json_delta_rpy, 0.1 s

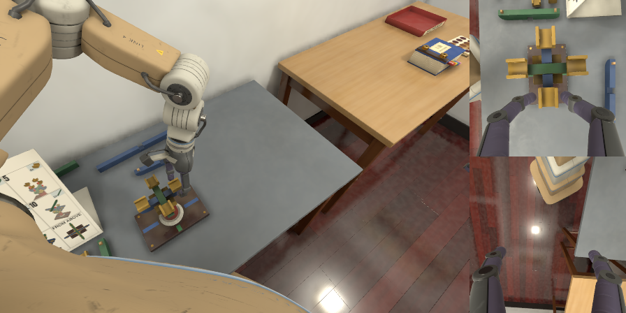R 353 -294 422, 0 0 -100, 49 87 -1, 126, tips 0 -74 146, 0 74 147. L 289 287 165, -25 17 -95, 53 85 1, 39, tips 0 28 146, 0 -27 147. Base. Head 23 54. Camera 84 28 701, 53 23 -82, 39 -92 0

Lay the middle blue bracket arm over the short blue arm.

{"left": {"position": {"x": 0.0, "y": 0.2, "z": 3.9}}}
